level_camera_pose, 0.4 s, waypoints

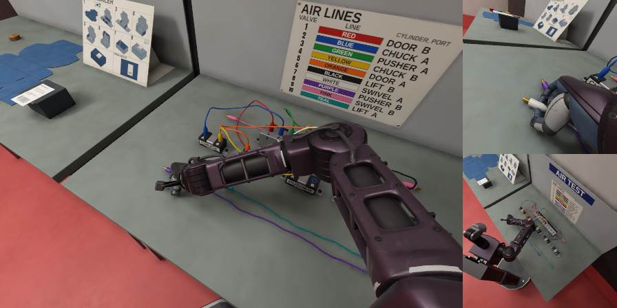R -171 534 328, -42 90 -11, -25 0 97, 3, tips 14 27 90, 15 48 92, 5 36 55, -8 33 50, -18 33 45. Base. Head 0 50. Camera 532, 0 77 64, 100 0 0
R457634332458590489475500597003t500500500i500500500m500500500r500500500l500500500 B500500500 E500500

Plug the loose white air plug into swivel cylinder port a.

R457632332458590489475500597000t500506498i501494496m500501497r500501497l500501499 E501500
